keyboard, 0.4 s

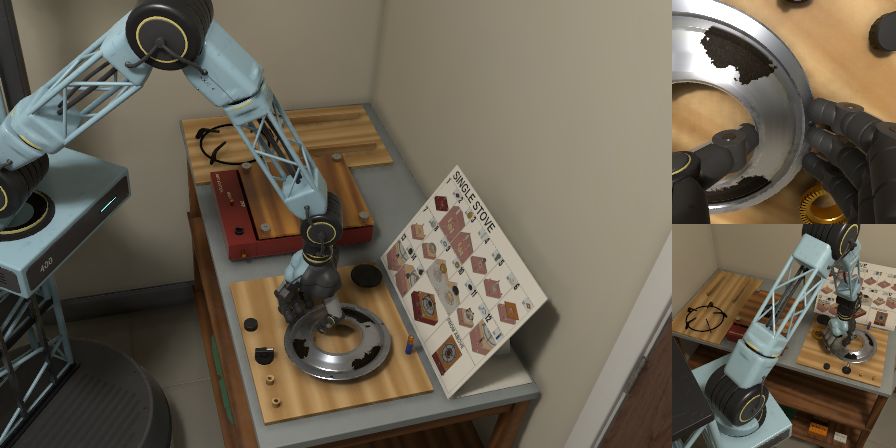R 42 1208 1090, -2 100 1, -75 -2 66, 45, tips 0 -35 174, 30 31 178, 0 33 178, -30 31 178. Base. Camera 1247, 5 65 75, 100 -8 0

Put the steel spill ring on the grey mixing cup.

> a1 r34 x15
